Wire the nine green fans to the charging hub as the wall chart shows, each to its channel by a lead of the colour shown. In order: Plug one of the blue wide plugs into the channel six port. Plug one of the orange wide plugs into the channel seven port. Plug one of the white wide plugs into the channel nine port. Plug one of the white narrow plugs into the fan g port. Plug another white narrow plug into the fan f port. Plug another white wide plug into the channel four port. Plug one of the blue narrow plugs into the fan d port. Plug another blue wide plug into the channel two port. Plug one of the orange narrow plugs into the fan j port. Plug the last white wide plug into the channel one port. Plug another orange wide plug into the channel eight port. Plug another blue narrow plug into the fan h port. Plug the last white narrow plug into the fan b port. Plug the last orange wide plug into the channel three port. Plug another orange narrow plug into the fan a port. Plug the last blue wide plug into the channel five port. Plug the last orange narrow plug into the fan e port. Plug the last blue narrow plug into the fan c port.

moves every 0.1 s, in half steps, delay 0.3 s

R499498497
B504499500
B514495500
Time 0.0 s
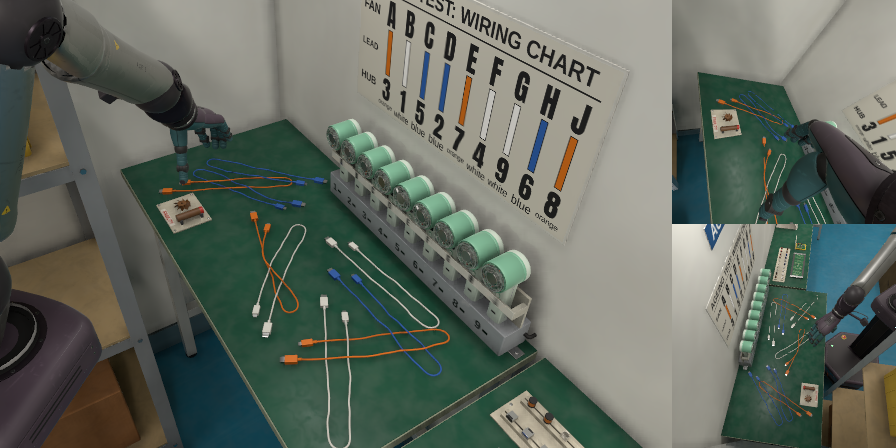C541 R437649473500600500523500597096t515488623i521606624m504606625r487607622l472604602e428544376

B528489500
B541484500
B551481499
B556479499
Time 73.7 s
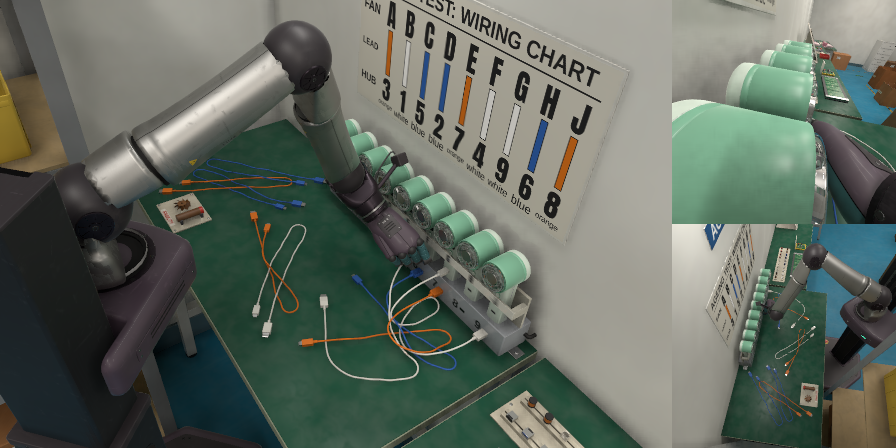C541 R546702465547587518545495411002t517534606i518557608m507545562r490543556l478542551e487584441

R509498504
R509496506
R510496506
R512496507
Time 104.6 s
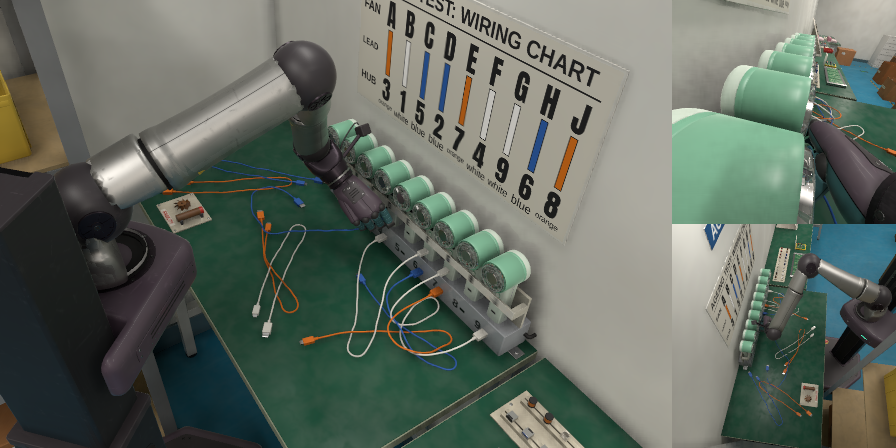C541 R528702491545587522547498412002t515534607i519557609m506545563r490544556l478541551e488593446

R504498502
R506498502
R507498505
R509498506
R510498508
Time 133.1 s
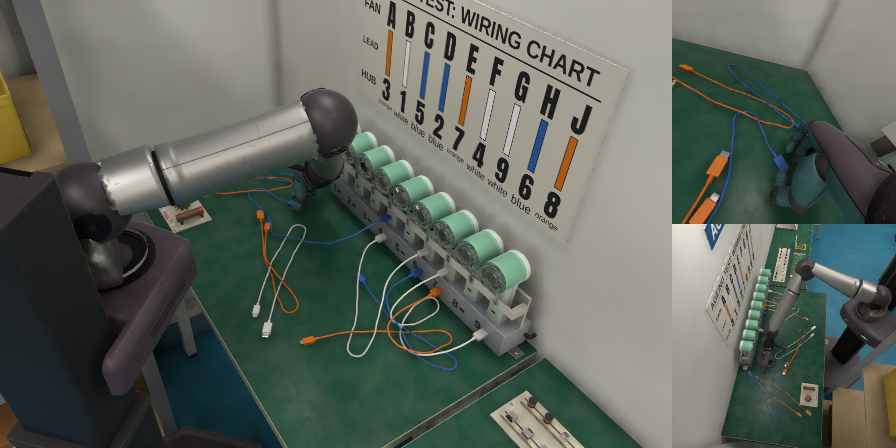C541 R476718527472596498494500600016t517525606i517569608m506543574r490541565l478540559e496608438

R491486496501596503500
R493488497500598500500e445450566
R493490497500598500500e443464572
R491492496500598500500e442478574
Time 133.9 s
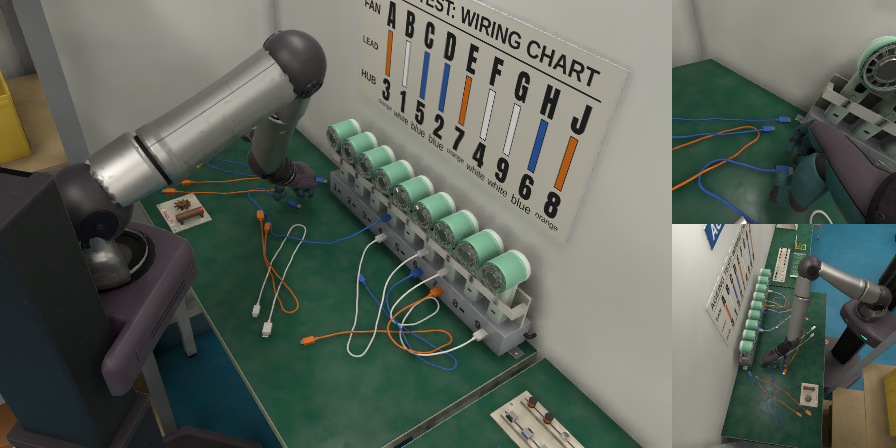C541 R474712529481595525580500560016t517525606i517569608m506543574r490541566l479539560e485591451

R485500500500598500500e457538564
R485500500500598500500e459544559
R484500502500598500500e460550555
R484502502500598500500e461558553
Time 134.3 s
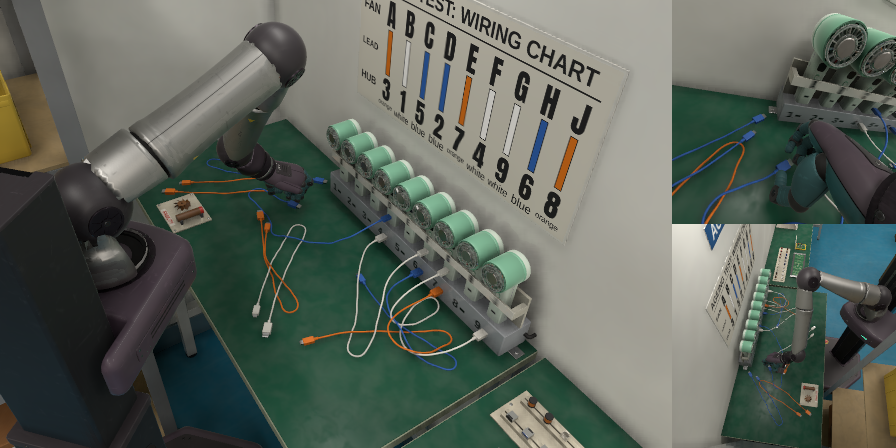C541 R473712529497595532600500509016t517525606i517569608m506543574r490541566l479539560e477593462

R483502504500598500500
R483502504500598500500
R485502505501596498500
R488502504501596498500
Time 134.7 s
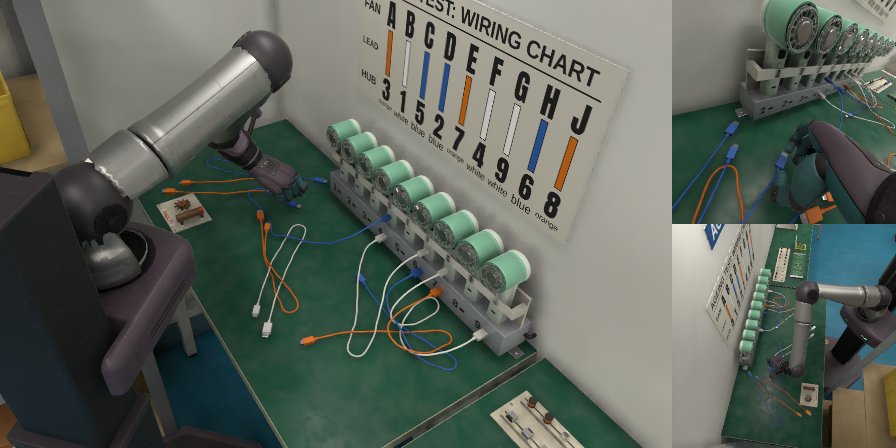C541 R472712529514594529590500456016t517525606i517569608m506543574r490541566l479539560e471600471

R488502504501596498500
R490502504500592500500
R492500503500578500500
R495500502500558500500
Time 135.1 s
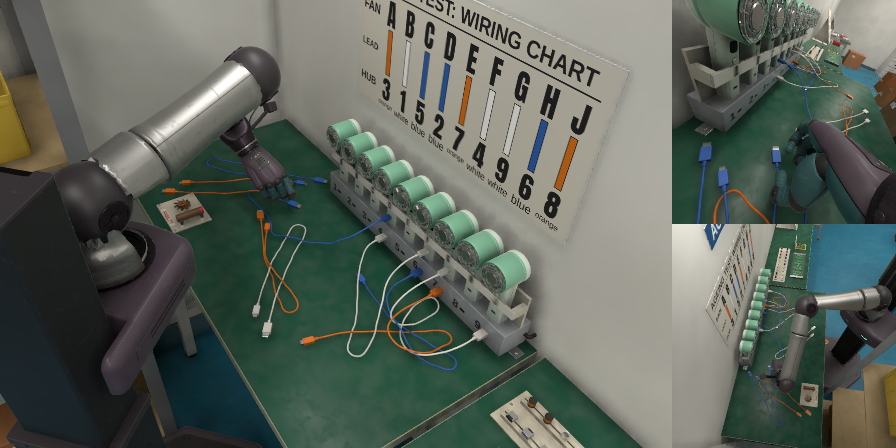C541 R471713530529594518553500415016t517525606i517569608m506543574r490541566l479539560e465610478

R496500500500536500500
R498500499
hold
hold
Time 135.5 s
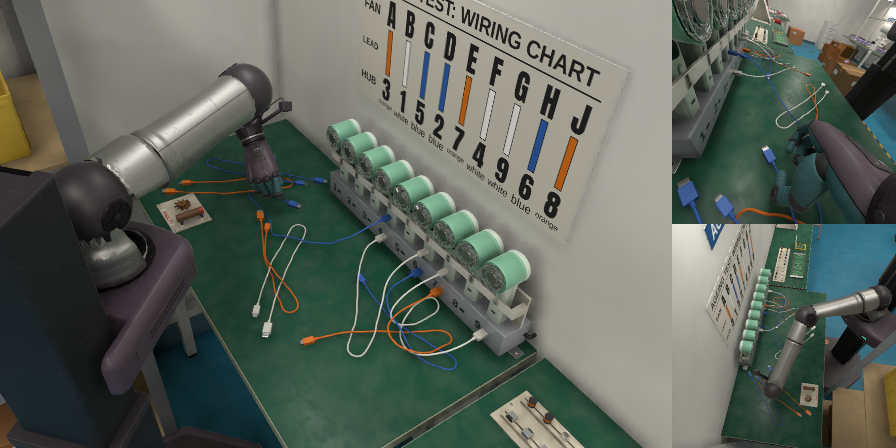C541 R470713530534594505513500401016t517525606i517569608m506543574r490541566l479539560e461619481

hold
R506504496500510500500
R513510495500522500500
R521516491500534500500
R525520491500540500500
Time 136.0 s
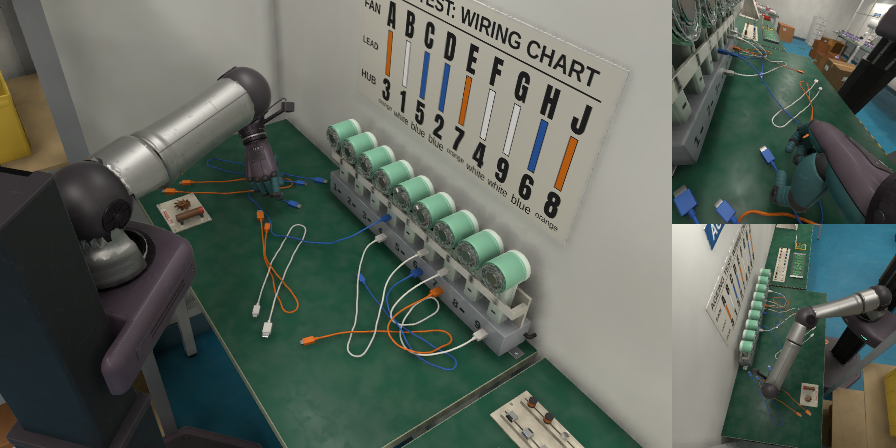C541 R469713530534594503508500400016t517525606i517569608m506543574r490541566l479539560e460621482

R526526489500540500500
R523530490500536500500
R516530492501526498500
R509530495
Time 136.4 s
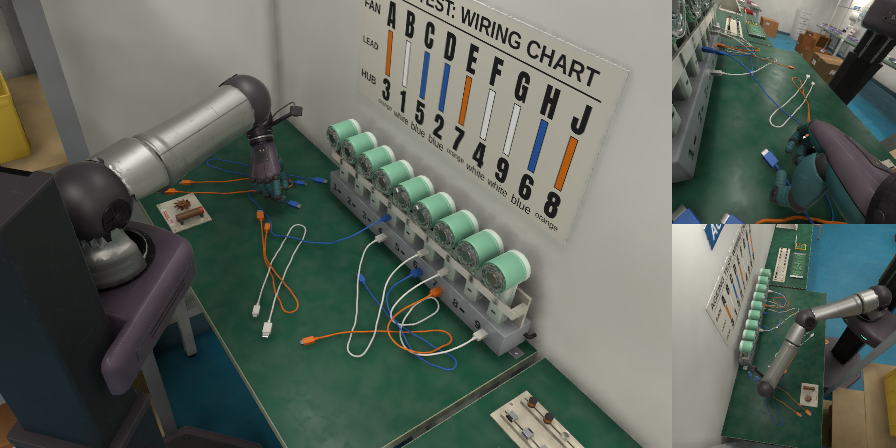C541 R472715529534594497493500400016t517525606i517569608m506543574r490541566l479539560e460626482

hold
R501510498
R501502498500500500500
hold
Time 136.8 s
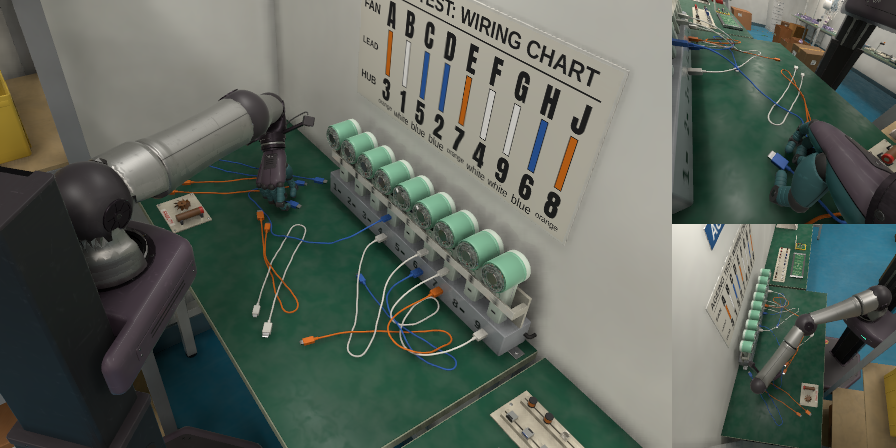C541 R475720528533594492476500403016t517525606i517569608m506543574r490541566l479539560e458633482

R499500497
Rt501505500i501495500
hold
Rt500504500i500495500
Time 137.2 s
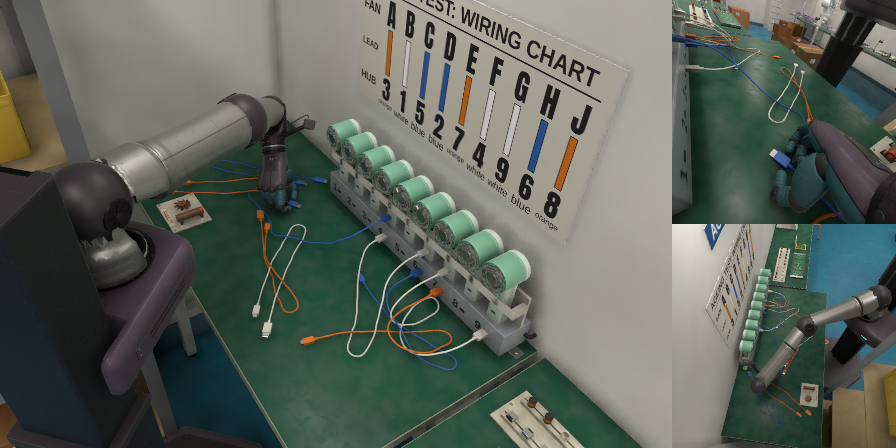C541 R475722528533594492476500403016t517525606i517569608m506543574r490541566l479539560e457635482

Rt500502500i500495500
Ri501495500
Rt500502500i501495500
Rt500503500i501495500
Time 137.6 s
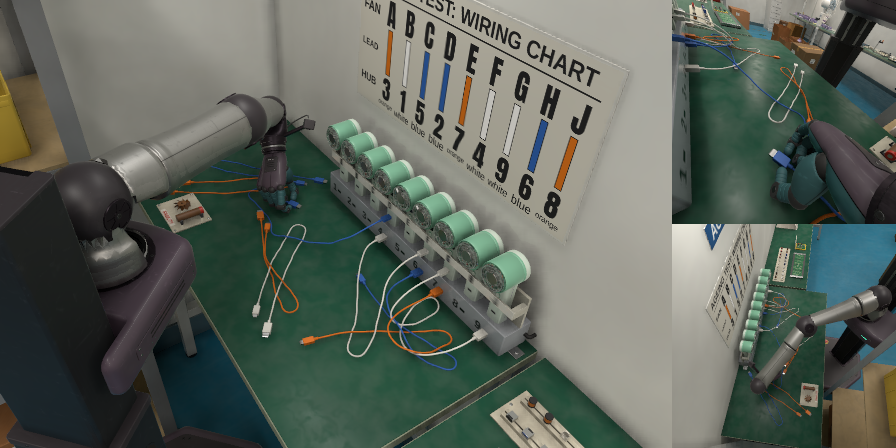C541 R475722528533594492476500403010t518530606i518564608m506543574r490541566l479539560e457635482

Rt500502499i500497498
Rt501508496i502491495m500500498r500500497l500500498
Rt502515492i503486490m500500497l500500497
Rt502516491i503485490m500500497l501500497
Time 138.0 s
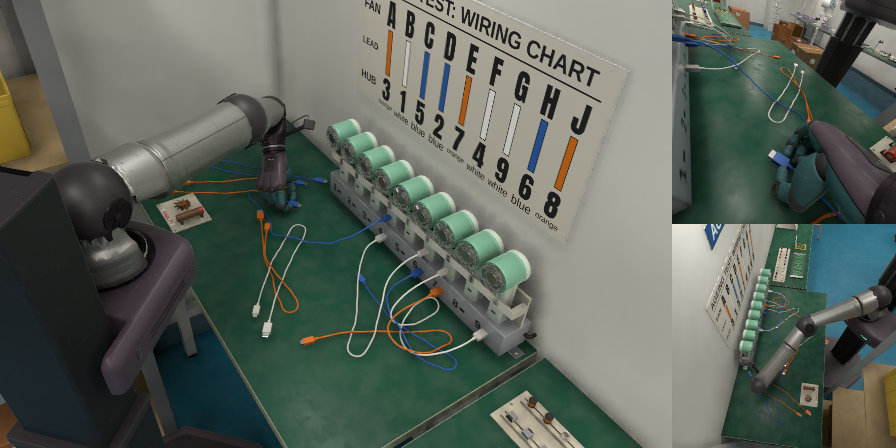C541 R475722528533594492476500403006t518531607i518560609m506543574r490541566l479539560e457635482

Rt501513494i502486493m500500497r500500497l501501497
Rt501508496i502491496m500500497
Rt500507497m500500497r500500497l500500498
Rm500500497r500500497l500500498
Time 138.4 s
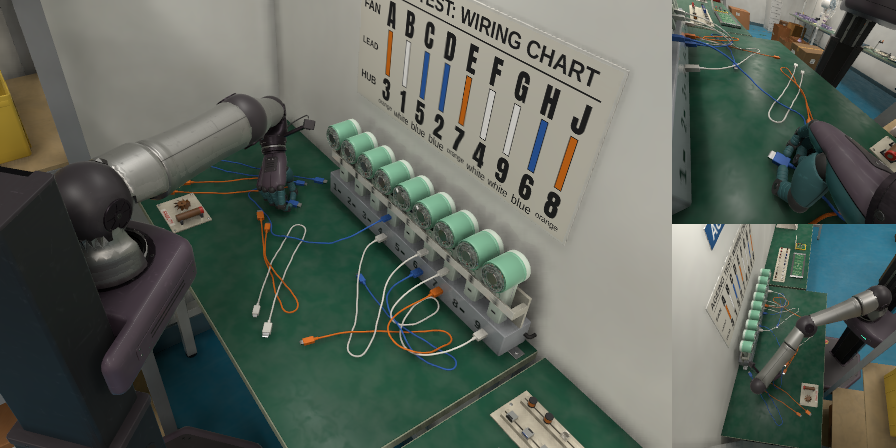C541 R475722528533594492476500403004t518532606i518559607m506543571r490541563l479539557e457635482

R500498496m500500497l500500498
Rt501507496m500500497r500501497l500501498
hold
Rm500501498r499501498l500501498
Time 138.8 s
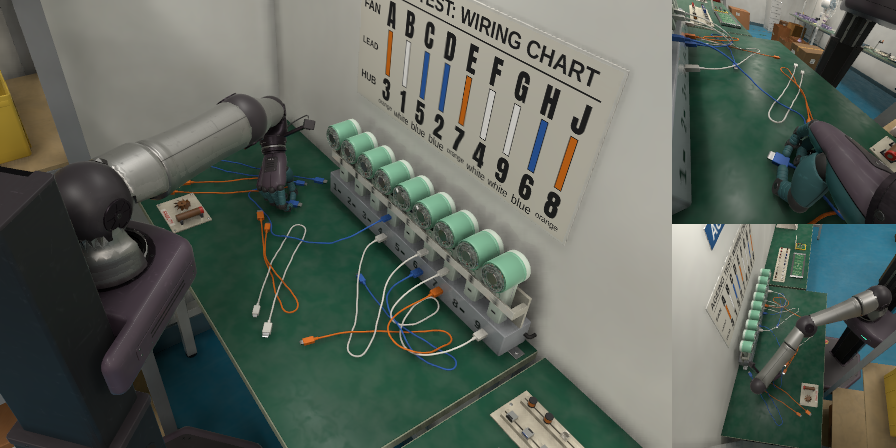C541 R475722528533594492476500403004t518533606i519559608m506544568r490541560l479539555e457635482

hold
hold
R501486498m500501499r500501499l500501499
R502470496
R500444494500496500500
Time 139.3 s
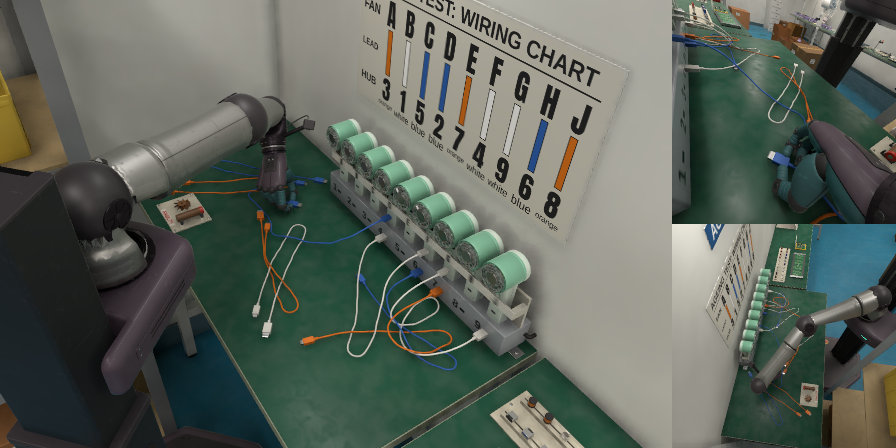C541 R475722528533594492476500403004t518533606i519559608m506544564r490542557l479541552e458634482

R501424487499492497500
R503416467499476491500
R506418444500458485500
R513436425499442480500
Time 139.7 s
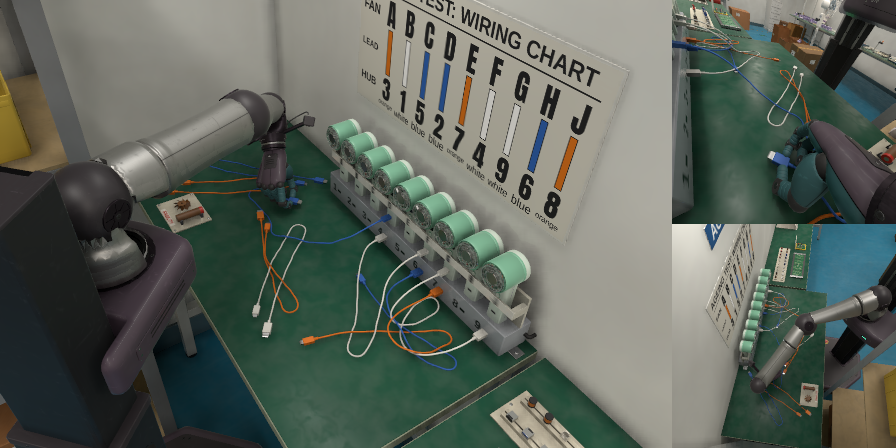C541 R475718528534594492476500403005t518533606i519559608m506545563r490542556l478542551e459631482

R522456420500434478500t501509495i501490494r500501500
R532480422501432477500t502511494i502488493
R540496428503432476500t502513493i502487492e527432459
R551516434505432476500t501511494i502488493e526452463
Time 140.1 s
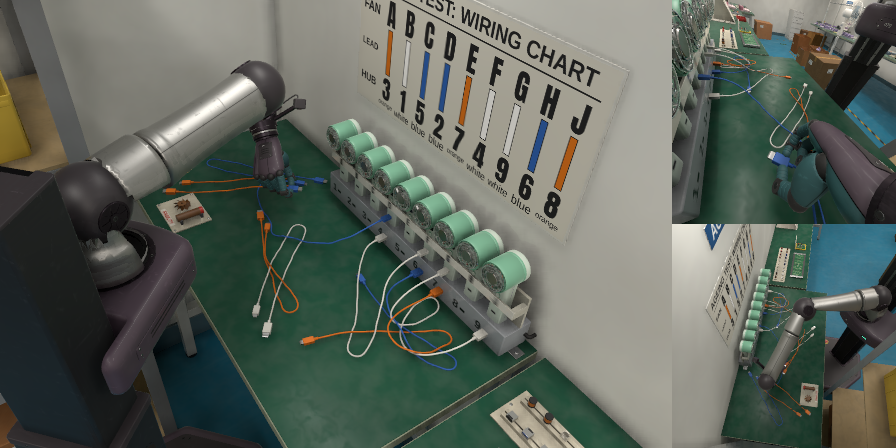C541 R476705521541591499496501400005t518533606i519559608m506545563r490542556l478542551e468614476

R558532444507434477500t501510495i501489494m500500499r500500499e526472467
R560544464507448483500t501508496i502491495e522494479
R558548489506464490500t501510495i502489494
R555548509t501512494i502487493
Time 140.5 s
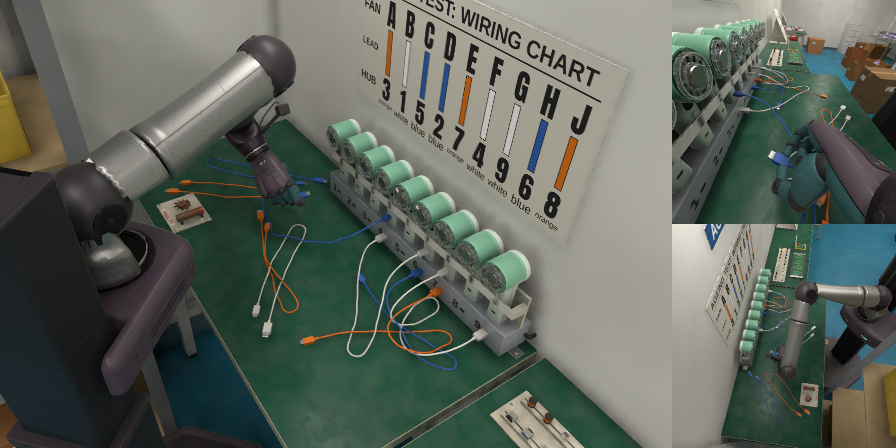C541 R483703510550585518534500406005t518533606i518559608m506545563r490543556l478542551e473601469

R550544520501492498500t502514493i503486492
R546538525t502515491i504485490
R540532523500498500500i503485491
R528522516t501510495i502489494
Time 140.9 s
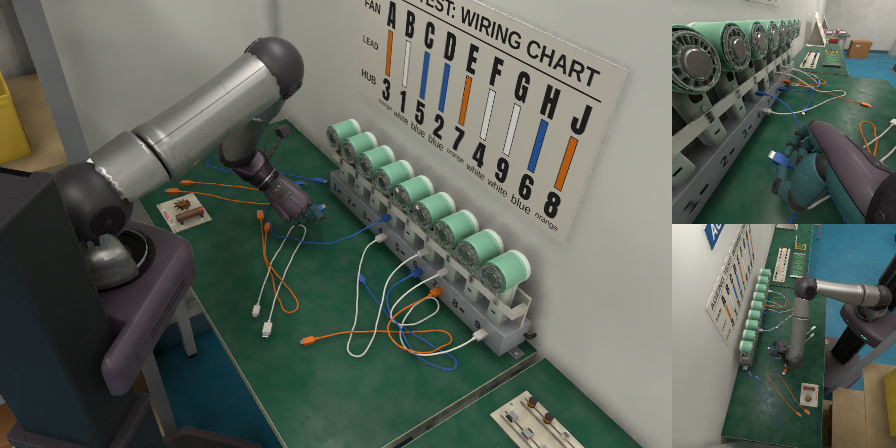C541 R493711507550580533556500417005t518533606i518559608m506545562r490543556l478542551e476602467

R514512508t501507496i502492495
hold
R500500500
Rt500507496i501491496
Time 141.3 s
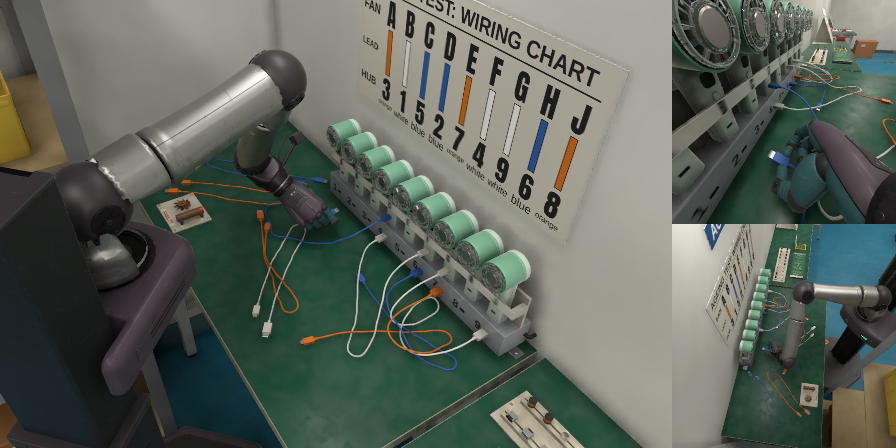C541 R500717511550580534557500418004t518533606i518559608m506545562r490543556l478542551e477607467

hold
hold
R510500508497504497500
R521502517493506495500
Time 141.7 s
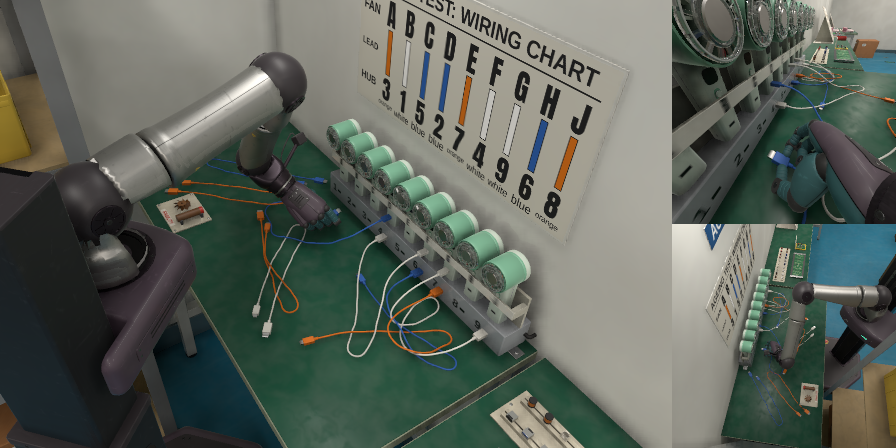C541 R500717512549580534557500418005t519533606i519559608m506545562r490543556l478542551e477608468

R531504525491508494500
R534504527491508494500
R532502522493506495500
R526500517
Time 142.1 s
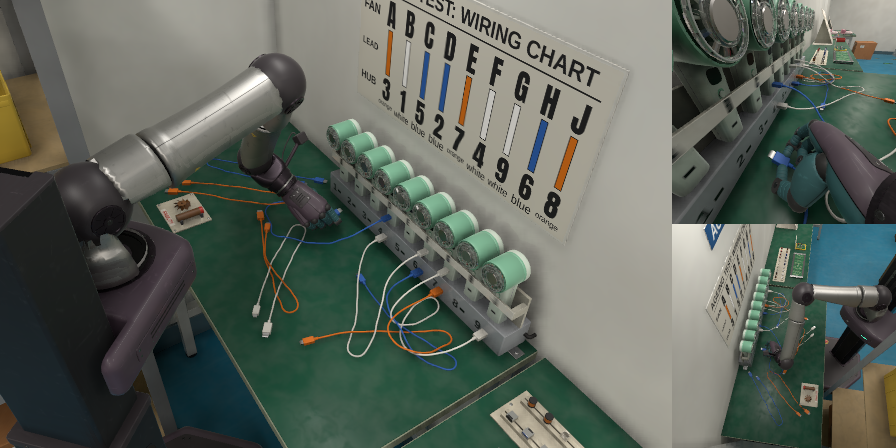C541 R502717513551580532556498417005t518533606i518559608m506545562r490543556l478542551e476609469

R516498509
R510498506
R507496503503504499500
R504494500502506501500
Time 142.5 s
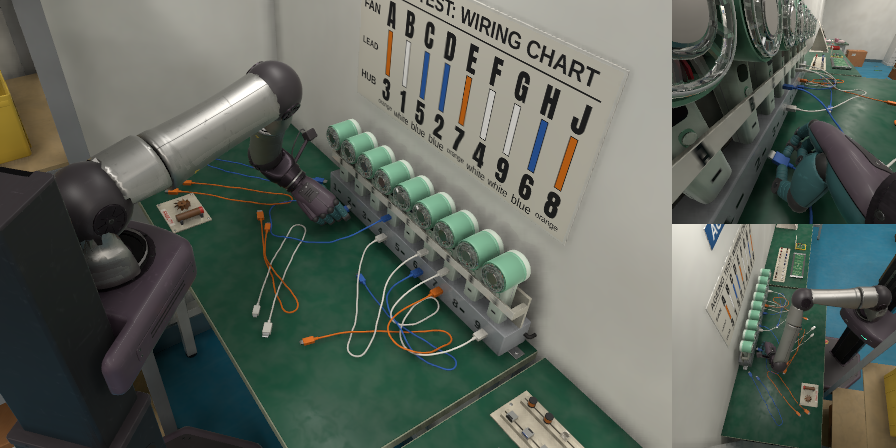C541 R507718517554580527553493415005t518533606i518559608m506545562r490543556l478542551e474613471

R504490500502508501500
R505488498504510502500
R507488499504510502500t501508496i502490495
R507488499504510502500t501510495i502489493m500500501
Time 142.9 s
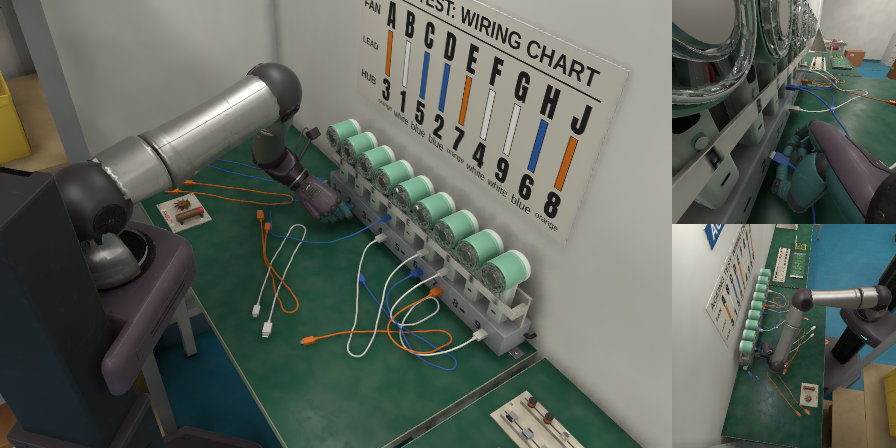C541 R508718518555580526551493414005t518533606i518559608m506545562r490543556l478542551e474614471

Rt502511494i503487492
Rt502513493i503485491
Rt503515492i503484490
Rt503516491i501482488
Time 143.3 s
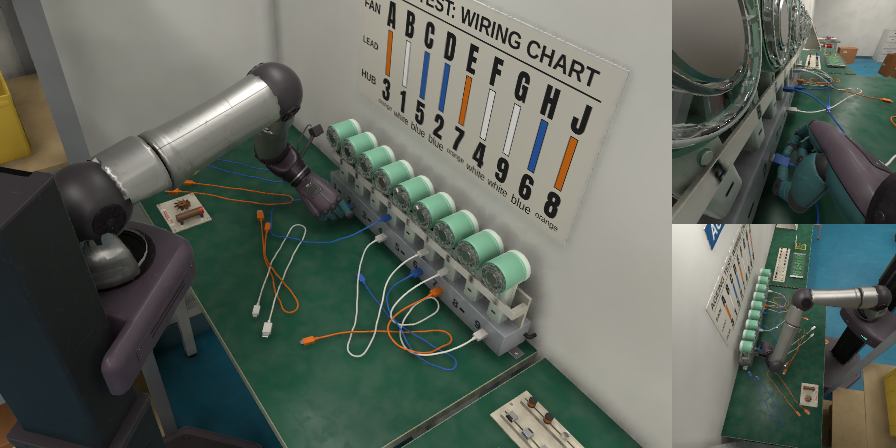C541 R509716518555580525547495412005t517533606i518559609m506545562r490543556l478542551e475613470

hold
hold
R504498500501500498500
R506498500502500494500
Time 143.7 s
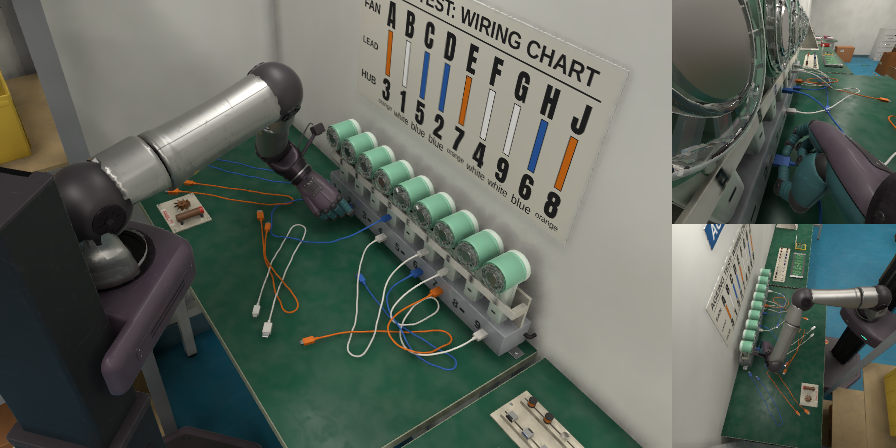C541 R509716518555580524545495411004t516533606i519559609m506545563r490543556l478542551e475613470

R509498504505500493500
R511500505505500493500
R513498505505500493500
R515498506505500493500
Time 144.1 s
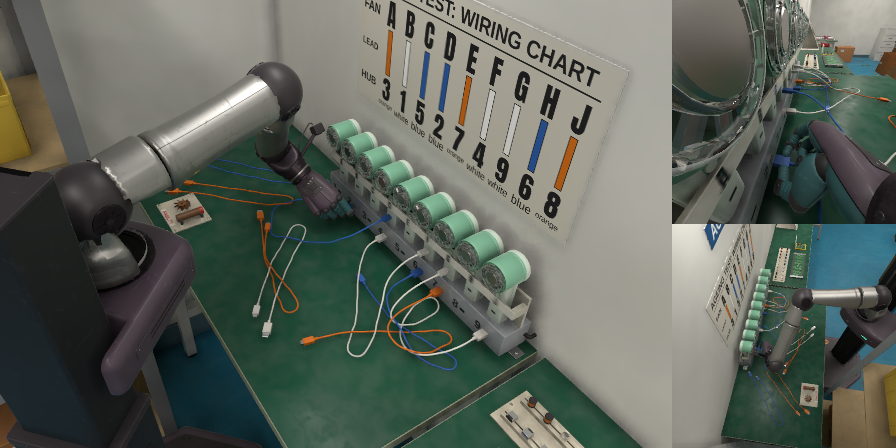C541 R509716518556579524545495411004t516533606i519559609m506545563r490543556l478542551e475613471

R514496508505500493500
R516496509503500493500
R513498505502500494500t505516491i503482488
hold
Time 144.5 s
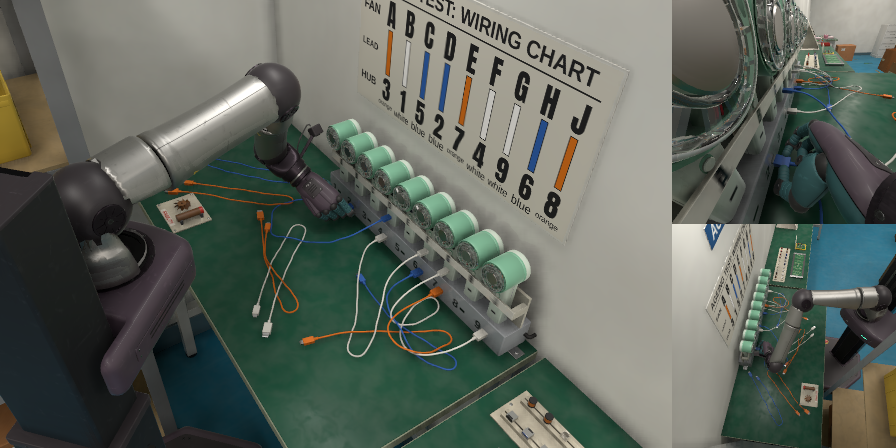C541 R510716518559577526545496411004t516533606i519559609m506545563r490543556l478542551e474614471

hold
hold
hold
R504498502
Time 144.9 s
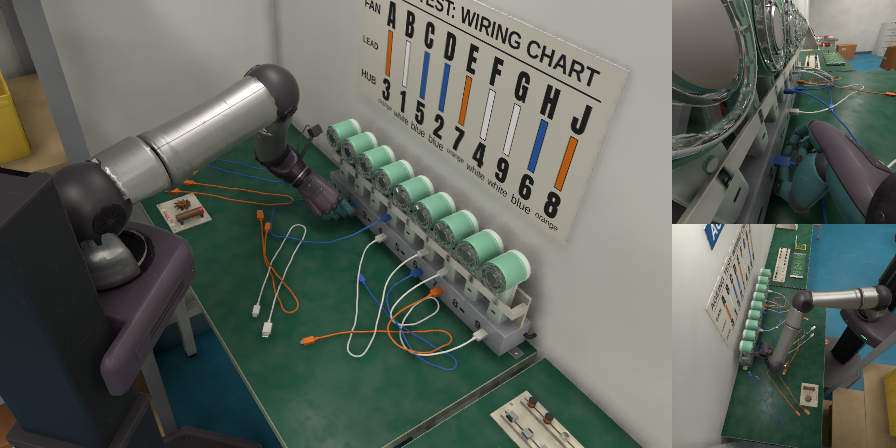C541 R511716519561574527545495411004t516533606i519560609m506545563r490543556l478542551e473615472

R501498498t504512494i502486492
R499498497t501504498i500495497
Rt500499500i500501500
Rt500496502i501503500
Rt500494501i500505500
Rt500491501i499510499m500499505r500498504l500499504
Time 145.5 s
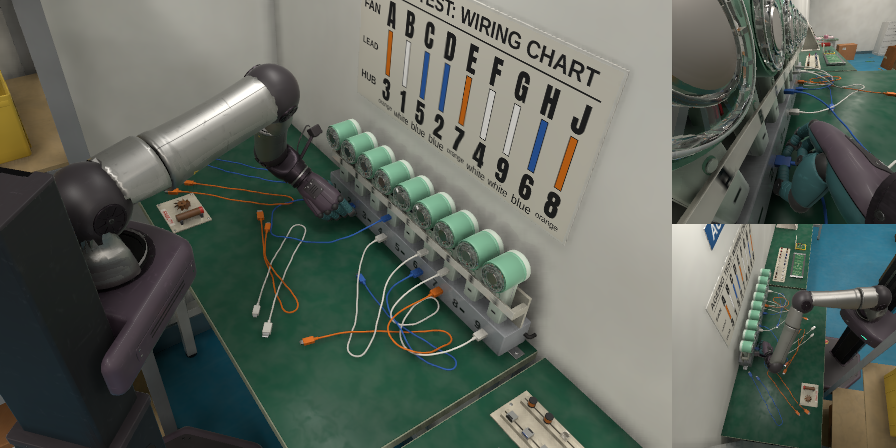C541 R511716519561574527545496411004t516533606i518560609m506545563r490543556l478542551e473615472

Rt501495500i499507499m500498507r500499503l500499503
Rt501498499i499504499m500498507r500498507l501498506
R497496497m500500506r500499504l500499503
R489486491m500500504
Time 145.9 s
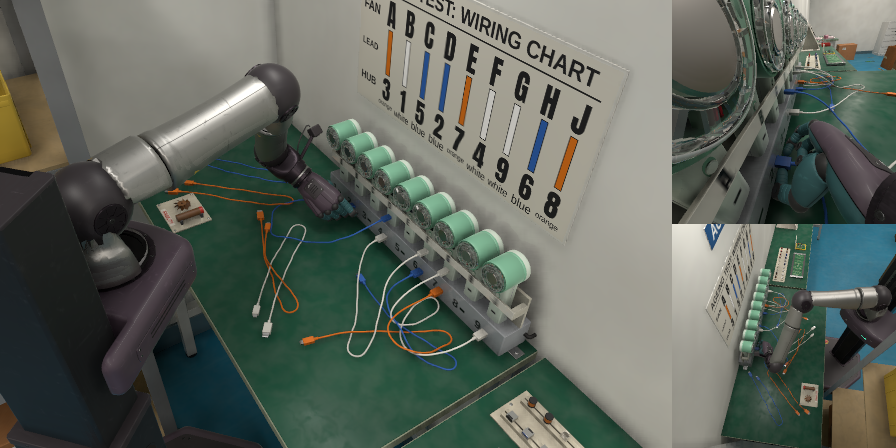C541 R511716519561574527545496411013t516527607i518565608m506545564r490542556l478541551e473615472

R476472484i500499500m500500503r500500502l500500502
R454460470r500500502
R431452457500496500500m500500501r500500504l501500503
R408450445498480506500t500504499i500497499m500500499r500500502l501500501
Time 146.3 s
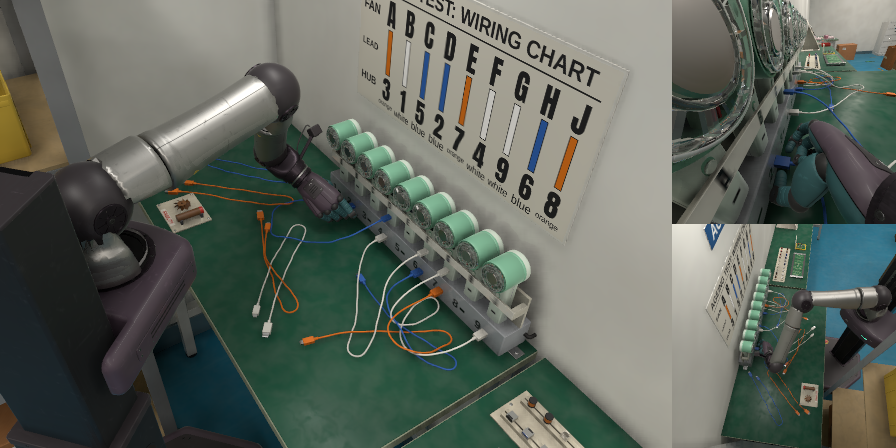C541 R511715518561574527545496411017t517525606i517569608m506544573r490540562l478540556e473614472

R390450442495460511500t500501500i500499500m500500501r500500502l500500501e501414472
R383460444490436515500t500504499i500497499m500500499r500500499e499414470
R382476450486420518500t500499501i500500501m500500501r500500501
R387500459484412519500
